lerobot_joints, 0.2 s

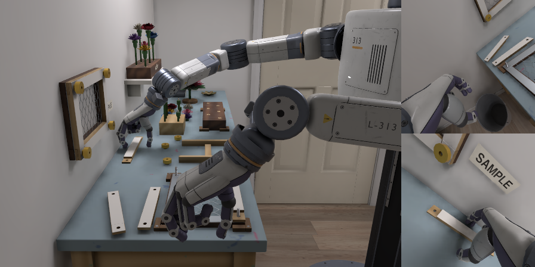R joints 79 42 -93 71 -126 54 -122, 716 -308 22, 0 0 -100, 97 -26 0, 62, tips 15 8 124, 24 85 126, 6 86 126, -10 40 66, -21 39 59. L joints 69 53 -68 85 68 -58 16, 665 307 92, 0 0 -100, -96 26 0, 44, tips 15 -17 125, 24 -76 125, 7 -76 125, -10 -40 66, -22 -39 59. Torso joints 638. Base. Camera 781 732 399, -25 -91 -32, -96 26 0
{"right_j1.pos": 78.8, "right_j2.pos": 41.7, "right_j3.pos": -92.6, "right_j4.pos": 71.4, "right_j5.pos": -126.3, "right_j6.pos": 54.4, "right_j7.pos": -121.6, "right_grip.pos": 64, "right_thumb_x.pos": 14.9, "right_thumb_y.pos": 8.4, "right_thumb_z.pos": 124.3, "right_index_x.pos": 23.6, "right_index_y.pos": 84.6, "right_index_z.pos": 125.8, "right_middle_x.pos": 6.3, "right_middle_y.pos": 85.7, "right_middle_z.pos": 125.7, "right_ring_x.pos": -9.8, "right_ring_y.pos": 40.0, "right_ring_z.pos": 66.3, "right_little_x.pos": -21.0, "right_little_y.pos": 39.5, "right_little_z.pos": 59.5, "left_j1.pos": 69.5, "left_j2.pos": 53.0, "left_j3.pos": -68.0, "left_j4.pos": 84.7, "left_j5.pos": 67.6, "left_j6.pos": -58.1, "left_j7.pos": 16.0, "left_grip.pos": 46, "left_thumb_x.pos": 14.8, "left_thumb_y.pos": -17.2, "left_thumb_z.pos": 124.6, "left_index_x.pos": 23.7, "left_index_y.pos": -76.2, "left_index_z.pos": 125.5, "left_middle_x.pos": 6.7, "left_middle_y.pos": -76.4, "left_middle_z.pos": 125.3, "left_ring_x.pos": -9.8, "left_ring_y.pos": -39.8, "left_ring_z.pos": 65.5, "left_little_x.pos": -21.6, "left_little_y.pos": -38.8, "left_little_z.pos": 59.4, "t1.pos": 637.8, "forward.pos": 0.0, "left.pos": 0.0, "turn_left.pos": 0.0}

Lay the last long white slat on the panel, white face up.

{"right_j1.pos": 78.3, "right_j2.pos": 42.0, "right_j3.pos": -92.7, "right_j4.pos": 71.8, "right_j5.pos": -127.0, "right_j6.pos": 54.1, "right_j7.pos": -120.8, "right_grip.pos": 64, "right_thumb_x.pos": 15.0, "right_thumb_y.pos": 8.5, "right_thumb_z.pos": 124.3, "right_index_x.pos": 23.6, "right_index_y.pos": 84.8, "right_index_z.pos": 125.8, "right_middle_x.pos": 6.3, "right_middle_y.pos": 85.9, "right_middle_z.pos": 125.7, "right_ring_x.pos": -9.8, "right_ring_y.pos": 40.0, "right_ring_z.pos": 66.3, "right_little_x.pos": -20.7, "right_little_y.pos": 39.4, "right_little_z.pos": 59.5, "left_j1.pos": 69.5, "left_j2.pos": 53.0, "left_j3.pos": -68.0, "left_j4.pos": 84.7, "left_j5.pos": 67.6, "left_j6.pos": -58.1, "left_j7.pos": 16.0, "left_grip.pos": 46, "left_thumb_x.pos": 14.8, "left_thumb_y.pos": -17.5, "left_thumb_z.pos": 124.6, "left_index_x.pos": 23.6, "left_index_y.pos": -76.0, "left_index_z.pos": 125.5, "left_middle_x.pos": 6.8, "left_middle_y.pos": -76.5, "left_middle_z.pos": 125.4, "left_ring_x.pos": -9.9, "left_ring_y.pos": -40.0, "left_ring_z.pos": 65.2, "left_little_x.pos": -21.4, "left_little_y.pos": -38.9, "left_little_z.pos": 59.5, "t1.pos": 637.8, "forward.pos": -0.2, "left.pos": 0.1, "turn_left.pos": 0.0}
